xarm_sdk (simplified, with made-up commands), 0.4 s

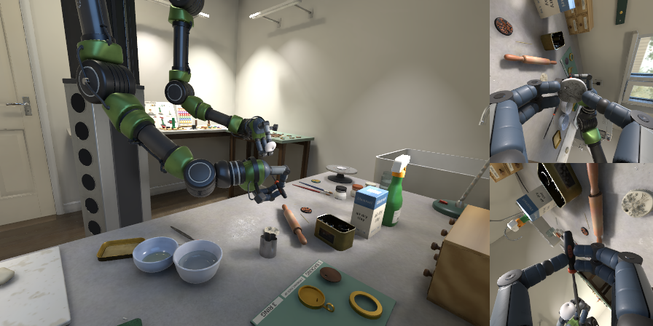R 567 -93 134, 56 68 -47, -64 -1 -77, 5, tips 0 -12 128, 12 11 130, -12 10 130. L 498 59 221, 58 -70 -42, 10 -45 89, 29, tips 0 23 128, 12 -23 131, -12 -23 131. Base. Camera 642 -701 360, -28 93 -25, 95 30 5
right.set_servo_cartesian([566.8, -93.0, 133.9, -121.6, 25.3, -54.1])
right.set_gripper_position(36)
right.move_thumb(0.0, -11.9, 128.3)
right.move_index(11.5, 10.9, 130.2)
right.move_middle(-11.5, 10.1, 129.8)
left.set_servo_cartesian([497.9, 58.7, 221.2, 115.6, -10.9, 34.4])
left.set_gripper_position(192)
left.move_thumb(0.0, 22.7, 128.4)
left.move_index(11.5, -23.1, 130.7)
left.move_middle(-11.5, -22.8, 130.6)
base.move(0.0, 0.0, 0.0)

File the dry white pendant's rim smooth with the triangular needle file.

right.set_servo_cartesian([573.0, -69.9, 163.8, -122.1, 24.2, -55.6])
right.set_gripper_position(0)
right.move_thumb(0.0, -2.5, 123.1)
right.move_index(11.5, 2.8, 126.0)
right.move_middle(-11.5, 2.2, 125.2)
left.set_servo_cartesian([498.3, 58.9, 220.7, 115.8, 14.2, 46.6])
left.set_gripper_position(92)
left.move_thumb(0.0, 11.0, 122.6)
left.move_index(11.5, -13.4, 126.6)
left.move_middle(-11.5, -13.0, 126.0)
base.move(-0.2, 0.0, 0.0)
